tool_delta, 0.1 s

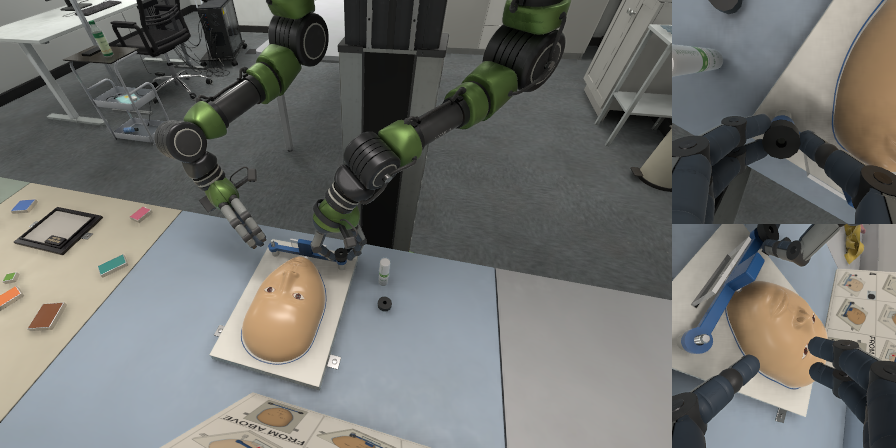R -190 502 444, 58 58 -58, 18 -78 -60, 39, tips 0 -29 146, 12 28 147, -12 28 147. L -17 552 439, 3 100 0, -97 3 -25, 21, tips 0 19 145, 12 -19 146, -12 -19 146. Base. Camera 1425, -3 72 69, 100 5 0

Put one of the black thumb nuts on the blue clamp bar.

R500500500500500500501t500500500i500500500m500501500 L500500500500500500506t500504500i500496500m500496500
